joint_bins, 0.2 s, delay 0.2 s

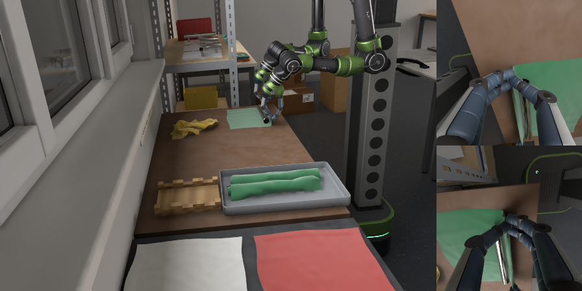R joints -43 -9 113 -26 -73 -137, 385 -4 842, 0 0 -100, -100 -1 0, 0, tips 0 -5 145, 12 4 146, -12 3 147. L joints 7 -22 123 15 -64 156, 388 234 840, 0 0 -100, 97 -25 0, 0, tips 0 7 144, 12 0 146, -12 -2 145. Torso joints 656. Base. Camera 670 1746 1370, -3 -92 -39, -100 6 -7

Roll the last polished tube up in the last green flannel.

129 129 128 129 127 127 0 128 128 128 128 128 128 128 128 128 128 130 128 128 127 129 0 128 128 128 128 128 128 128 128 128 128 128 128 128
